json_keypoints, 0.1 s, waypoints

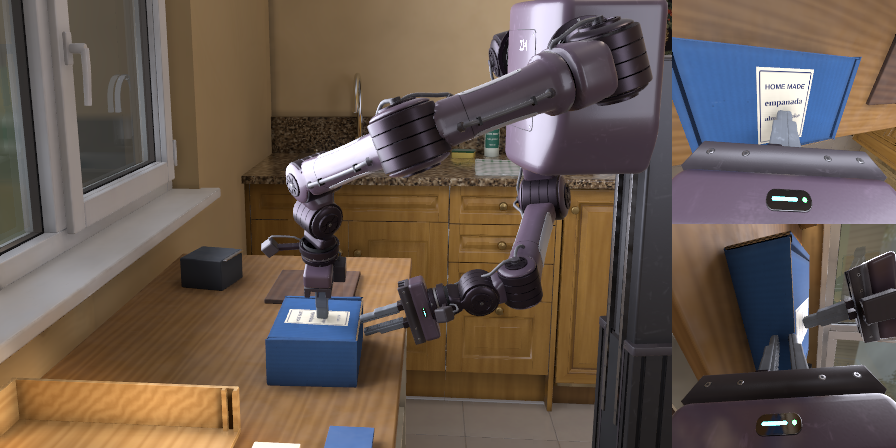R 381 -60 72, 94 -13 -31, 31 -4 95, 14. L 465 -66 99, -4 -34 -94, -13 -93 34, 0. Base. Camera 502 1345 588, -4 -97 -23, -100 5 -1
{"right": {"points": [267.9, -44.2, 109.8, 375.7, -59.5, 56.4, 386.1, -60.8, 88.6]}, "left": {"points": [469.3, -25.1, 211.1, 463.7, -75.6, 102.0, 466.3, -57.0, 95.1]}, "base": [0.0, 0.0, 0.000]}

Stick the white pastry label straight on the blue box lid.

{"right": {"points": [268.4, -44.4, 109.7, 376.1, -59.6, 56.2, 386.6, -60.9, 88.5]}, "left": {"points": [459.1, -24.6, 208.8, 451.8, -74.6, 99.5, 454.7, -55.7, 92.5]}, "base": [-0.1, 0.3, 0.000]}
